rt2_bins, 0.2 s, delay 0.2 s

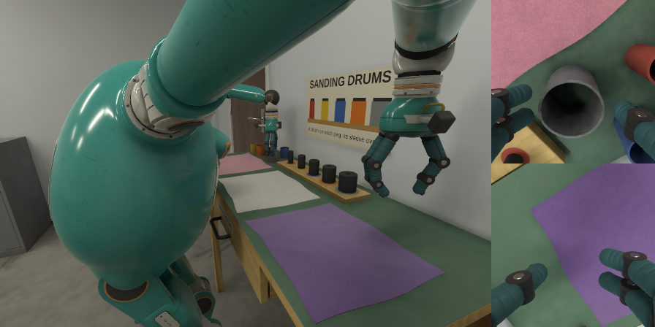R 394 -379 1000, -1 0 -100, -91 42 1, 44, tips 0 -31 145, 12 30 147, -12 30 147. L 483 305 913, 1 -1 -100, 64 77 0, 69, tips 0 44 145, 12 -43 146, -12 -42 147. Base. Camera 28 -640 1160, 31 91 -28, 94 -33 -5

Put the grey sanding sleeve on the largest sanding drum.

0 128 128 128 128 128 128 166 128 128 128 128 128 128 128 128 128 128 128 128 128 128 128 114 128 128 128 128 128 128 128 128 128 128 128 128
